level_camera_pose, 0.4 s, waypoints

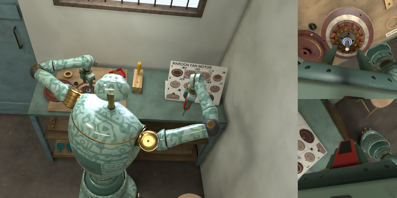R 385 1250 966, 0 100 1, -23 1 -97, 42. L -265 1377 1168, -2 100 -3, 71 0 -70, 57. Base. Camera 1547, 9 79 61, 99 -11 0
R596813492500600501477501403042 L434844542498600497571500430057 B500500500

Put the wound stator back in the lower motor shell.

R596812492500600501477501403032 L448844548498600498561499420062
